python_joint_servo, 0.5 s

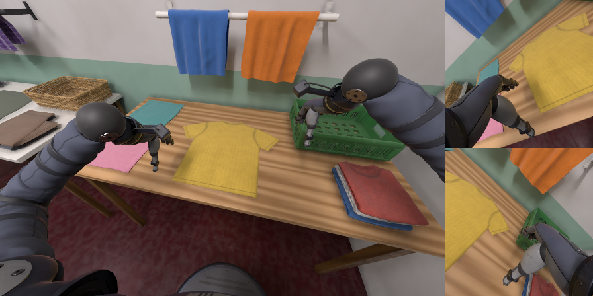R joints 81 47 -57 114 61 -98 56, 541 -194 205, 0 0 -100, 100 0 0, 96, tips 15 -12 123, 21 106 124, 4 106 125, -13 107 122, -28 104 102. L joints 45 57 -25 139 57 -105 54, 431 248 149, 0 0 -100, -100 0 0, 96, tips 15 12 123, 21 -106 124, 4 -106 125, -12 -107 122, -28 -104 102. Torso joints 570. Base. Head 8 45. Camera 130 11 504, 70 10 -71, 14 -99 0
right.servo_j([1.410, 0.821, -1.003, 1.986, 1.065, -1.703, 0.977])
right.gripper.move(0.096)
right.move_thumb(0.015, -0.012, 0.123)
right.move_index(0.021, 0.106, 0.124)
right.move_middle(0.004, 0.106, 0.125)
right.move_ring(-0.013, 0.107, 0.122)
right.move_little(-0.028, 0.104, 0.102)
left.servo_j([0.790, 0.989, -0.429, 2.417, 1.001, -1.839, 0.938])
left.gripper.move(0.096)
left.move_thumb(0.015, 0.012, 0.123)
left.move_index(0.021, -0.106, 0.124)
left.move_middle(0.004, -0.106, 0.125)
left.move_ring(-0.012, -0.107, 0.122)
left.move_little(-0.028, -0.104, 0.102)
torso.move(0.570)
base.move(0.000, 0.000, 0.000)
head.move(0.138, 0.784)

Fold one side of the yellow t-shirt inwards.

right.servo_j([1.415, 0.826, -0.998, 2.007, 1.071, -1.714, 0.989])
left.servo_j([0.784, 1.000, -0.415, 2.434, 1.012, -1.840, 0.946])
base.move(0.064, -0.002, -0.077)
